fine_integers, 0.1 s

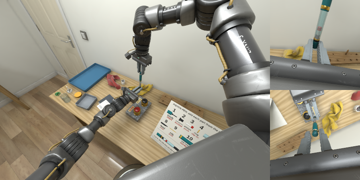R 597 -238 346, 1 0 -100, 92 38 1, 22. L 598 -237 194, 43 -90 0, -90 -43 0, 12. Base. Head -20 48. Camera 124 -27 749, 63 -23 -74, -34 -94 0
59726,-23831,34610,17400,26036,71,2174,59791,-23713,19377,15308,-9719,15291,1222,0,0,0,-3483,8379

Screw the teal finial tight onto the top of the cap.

59757,-23847,34611,17360,26069,73,2174,59797,-23707,19373,15316,-9713,15290,34,9,0,-2,-3479,8379
